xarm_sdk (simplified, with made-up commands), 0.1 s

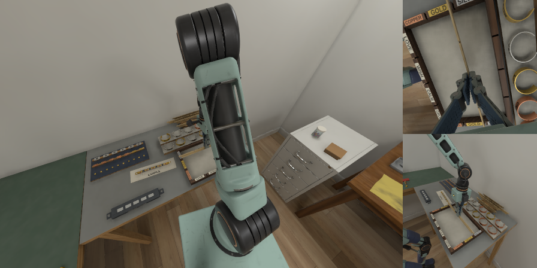R 428 -34 70, -15 0 -99, 97 20 -14, 2. Camera -5 114 683, 64 -17 -75, -26 -96 0
arm.set_servo_cartesian([428.0, -33.6, 70.0, -171.8, -1.8, 101.2])
arm.set_gripper_position(12)

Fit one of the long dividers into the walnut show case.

arm.set_servo_cartesian([425.6, -33.9, 64.4, -171.7, -1.8, 101.2])
arm.set_gripper_position(0)
